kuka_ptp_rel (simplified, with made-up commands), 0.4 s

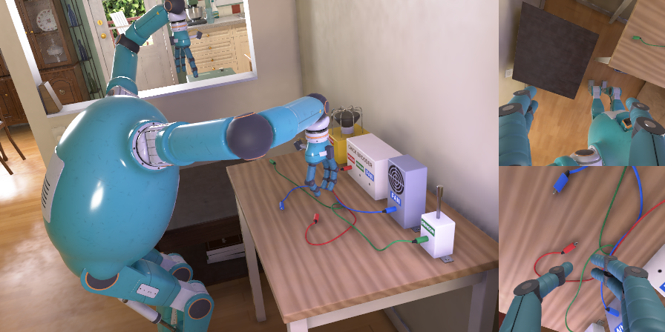R joints 110 106 -82 115 101 -82 19, 443 -405 92, 1 -3 -100, 97 26 0, 26, tips 0 -22 146, 12 21 147, -12 21 146. L joints 165 91 -89 113 -47 112 -27, 357 256 356, 0 0 -100, 0 -100 0, 126, tips 0 75 145, 12 -74 147, -12 -74 147. Torso joints 348. Base. Camera -169 -1236 665, 39 82 -42, 86 -49 -13

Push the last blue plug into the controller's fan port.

R: PTP_REL {A1 5.02, A2 -2.91, A3 -4.42, A4 11.16, A5 -1.67, A6 1.77, A7 38.20}
